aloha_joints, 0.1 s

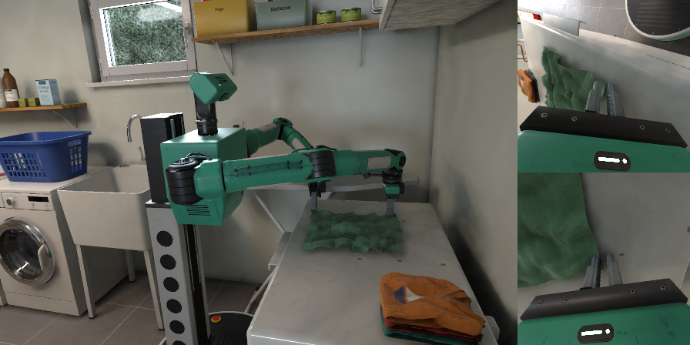R joints 93 -18 -108 35 -70 78 -129, 695 181 22, 0 7 -100, 1 100 7, 12. L joints 104 73 -123 131 117 -39 35, 402 194 22, -1 -71 -70, 0 70 -71, 11. Torso joints 555. Base. Camera 535 -1165 551, -24 93 -26, 97 23 -6
[1.812, 1.280, -2.149, 2.289, 2.048, -0.675, 0.609, 0.10, 1.627, -0.309, -1.883, 0.614, -1.227, 1.365, -2.246, 0.11, 0.555, 0.000, 0.000, 0.000]

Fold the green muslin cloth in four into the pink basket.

[1.838, 1.315, -2.133, 2.296, 2.057, -0.719, 0.615, 0.13, 1.637, -0.275, -1.846, 0.661, -1.208, 1.322, -2.240, 0.11, 0.555, 0.000, 0.000, 0.000]
